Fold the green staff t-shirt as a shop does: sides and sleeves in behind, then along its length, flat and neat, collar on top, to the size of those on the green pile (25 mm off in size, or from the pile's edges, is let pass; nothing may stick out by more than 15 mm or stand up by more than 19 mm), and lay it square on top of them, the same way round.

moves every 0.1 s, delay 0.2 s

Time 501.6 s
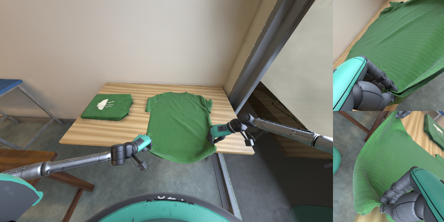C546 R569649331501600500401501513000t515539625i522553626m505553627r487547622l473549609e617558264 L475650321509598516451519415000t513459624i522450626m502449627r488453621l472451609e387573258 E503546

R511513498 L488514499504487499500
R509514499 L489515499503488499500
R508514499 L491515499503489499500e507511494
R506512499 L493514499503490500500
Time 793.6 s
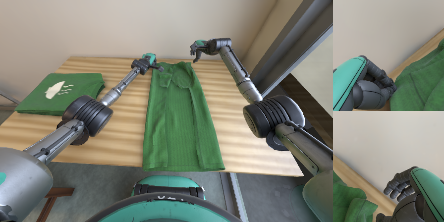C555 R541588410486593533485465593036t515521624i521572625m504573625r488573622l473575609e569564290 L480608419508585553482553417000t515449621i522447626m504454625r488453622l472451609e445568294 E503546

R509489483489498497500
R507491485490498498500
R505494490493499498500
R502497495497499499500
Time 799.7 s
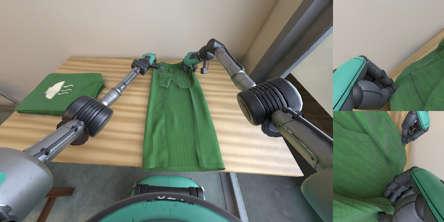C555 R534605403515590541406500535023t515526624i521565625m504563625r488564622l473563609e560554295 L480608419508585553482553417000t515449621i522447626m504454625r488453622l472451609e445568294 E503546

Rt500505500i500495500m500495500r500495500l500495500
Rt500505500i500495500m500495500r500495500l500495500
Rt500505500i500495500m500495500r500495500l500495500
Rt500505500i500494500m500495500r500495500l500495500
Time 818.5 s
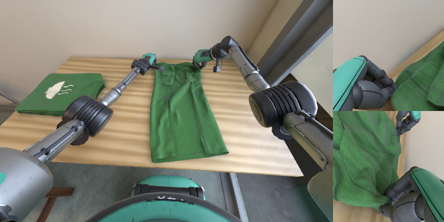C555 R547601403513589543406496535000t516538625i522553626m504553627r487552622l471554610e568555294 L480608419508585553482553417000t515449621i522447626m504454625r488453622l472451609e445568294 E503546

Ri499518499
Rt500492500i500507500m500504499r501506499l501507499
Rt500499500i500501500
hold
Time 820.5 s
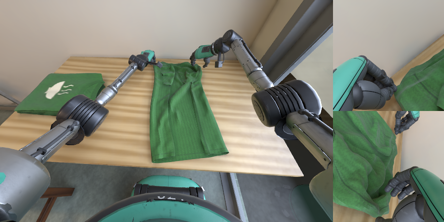C555 R548595403513590542407497536047t515515624i521578625m504577626r488579621l473580609e570554294 L479603418509587549482550415000t514449621i522447626m504454625r488453622l472451609e441567294 E503546

R500489497498502500500 L498488496496500500500t500504501i500505499m500497500
R500489497498503501500 L499487495496500500500t500505501i500504499m500497500
R501489497497504501500 L499486495496501500500t499502499i499505498l500499500
R501488497497505501500 L499486494495501500500t499504500i499503499m499497501
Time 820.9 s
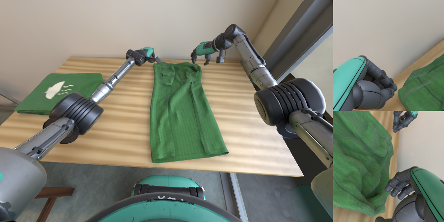C555 R548591402513591539408497539047t515515624i521578625m504577626r488579621l473580609e571554294 L479599416510589544481545413000t515452622i523445627m504453624r488450622l472447609e437566295 E503546

R501488497497507501500 L499486493495501500500t499502500
R501488496496508502500 L499486492495501500500
R501489495495509502500 L499486491494501500500i500501500
R501488495495509503500 L499485490494500500500t499502500
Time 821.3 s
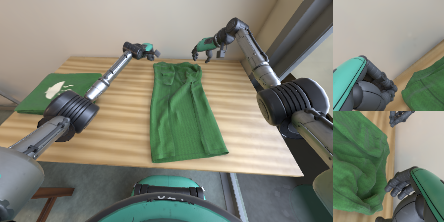C555 R548586401515593534412497547047t515515624i521578625m504577626r488579621l473580609e573553293 L478593413511592538480540411000t514454622i522448626m504453624r488449622l472447609e434564295 E503546

R502489495495510503500 L498486490494500500500
R502488495495511503500 L499486489493501500500
R501489494495513503500e507498499 L499486489493501500500t499502500
R501490494495513504500 L499486488493501501500
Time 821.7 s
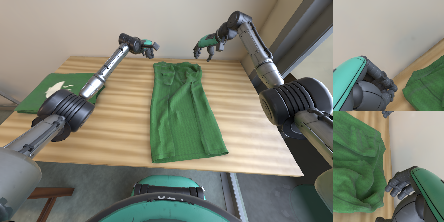C555 R549582398515596525419497558047t515515624i521578625m504577626r488579621l473580609e574552293 L477588409511595531479532408000t514454621i523447626m503452625r488449622l472447609e432563296 E503546

R502491493495514504500 L499487487493501501500
R502491493494514504500 L500486487493501501500
R502491493494514505500 L499487487493501501500
R503491493495514505500 L499488488493501501500
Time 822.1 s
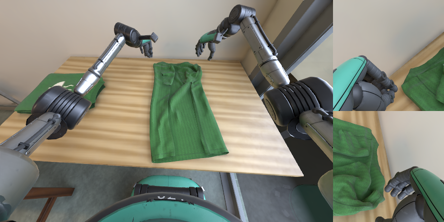C555 R549578395513598516432498573047t515515624i521578625m504577625r488579621l473580609e576552293 L477582404510597521478523405000t514456621i523448626m503450625r488449622l472447609e430560296 E503546

R503493493496514505500 L499489488493501501500t500499500
R502493493496514505500 L500488488493500501500
R502493493496514506500 L500489488493500501500m500501500
R502494493496513506500 L500490488493501501500i500502500
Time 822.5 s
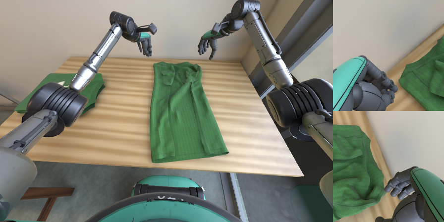C555 R550575392508599506448499585047t515515624i521578625m504577626r488579621l473580609e578553292 L477578398509599512476513404000t514456621i522448626m503450625r488449622l472447609e429558297 E503546

R502496494497512505500 L500491489494501501500
R502496494498511505500 L500491490495501501500t500499500
R502496495498510504500 L499493491495500500500
R502496495498508504500 L499494493496500500500m501501500
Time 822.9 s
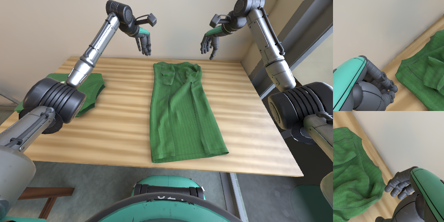C555 R551573389501600501464500593047t515515624i521578625m504577626r488579621l473580609e580555291 L477574393507600503476505403000t514456622i523449626m503450626r488449622l472447609e429555298 E503546

L500497496
L500499498m501501499
hold
hold
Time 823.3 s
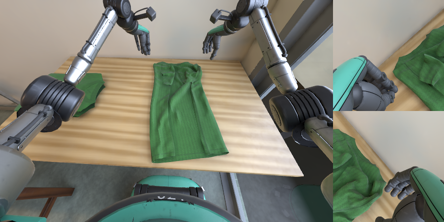C555 R551572388496600499473500596047t515515624i521578625m504577625r488579621l473580609e581556290 L476572391507600498475500403000t514456622i523449626m504450626r488449622l472447609e429555298 E503546

hold
R500500500500501500500
R500499499
hold
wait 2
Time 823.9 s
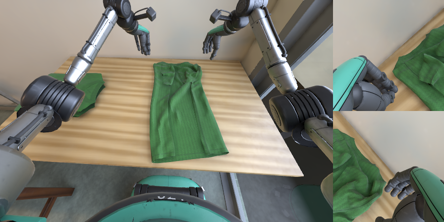C555 R551572388496600499474500596047t515515624i521578625m504577625r488579621l473580609e581556290 L476572391507600498475500403000t514456622i523449626m504450625r488449622l472447609e429555298 E503546

R499501493t500504500i500496500m500496500r500496500l500496500 L502500493
R498502486t500505500i500495500m500495500r500495500l500495500 L504500485
R497503481500500501500i500495500m500495500 L506502478
R496503479t500504500i500495500m500495500r500495500l500495500 L506503476501500500500e486512491
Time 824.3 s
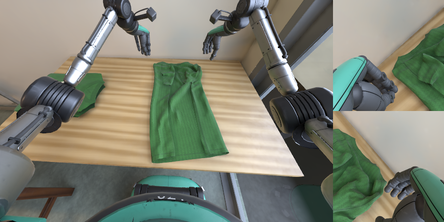C555 R551572385496600499474500596041t515518624i521575625m504574626r488576621l473577609e582558288 L477572388507600499475500403000t514456622i523449626m504450625r488449622l472447609e428556297 E503546

R496505476501501501500t500504500i500495500m500495500r500495500l500495500 L507505474
R496507475501501501500i500495500m500495500l500495500 L507505472
R496509474500501502500t500504500i500495500m500495500r500495500l500495500 L508507471500500500500
R495510474500501502500t500504500i500495500m500495500r500496500l500495500 L508509471
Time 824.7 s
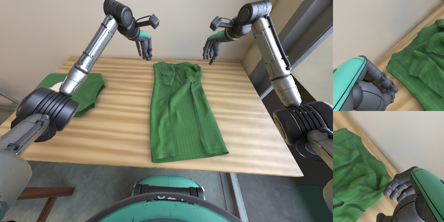C555 R549575376495600501475498597031t515523624i521569625m504568626r488570621l473571609e587565282 L480574378507600500475502403000t514456622i523449626m504450625r488449622l472447609e422562293 E503546

R494512474500501501500t500504500i500495500m500494500r500496500l500495500 L508512470500500500500
R495513475500501501500t500504500i500495500m500494500r500496500l500495500 L508513470
R495515476500502501500t500504500i500495500m500494500r500496500l500495500 L508515471
R495516477t500504500i500494500m500494500r500496500l500495500 L508516472500501500500
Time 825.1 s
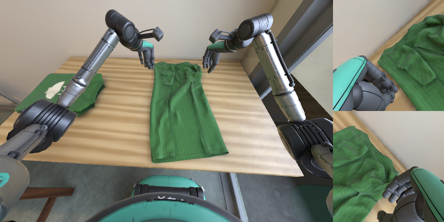C555 R547579366493600501476497597020t515527624i521563626m504561626r488565621l473565609e592571275 L483579366507600501476503403000t514456622i523449626m504450625r488449622l472447609e418568288 E503546

R495517478500501500500t500504500i500494500m500494500r500496500l500495500 L508517474
R495517479500501500500t500504500i500494500m500494500r500496500l500495500e509509483 L508518475501500500500
R494518481500502500500t500505500i500494500m500494500r500495500l500495500 L507519477
R495518483t500505500i500494500r500495500l500495500 L506519479
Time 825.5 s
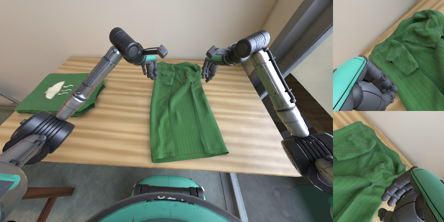C555 R545586356493600502478496598008t515532624i521556626m504554626r488560621l473559609e595577267 L486586355507600502475503403000t514456622i523449626m504450625r488449622l472447609e415574282 E503546

R495518486500501500500t500505500r500495500l500496500 L506519481
R496519488500501500500t500505500r500495500l500497500 L505519483
R496520489500502500500t500505500r500496500 L505520485e495506490
R496520490t500505500 L504521487500499500500
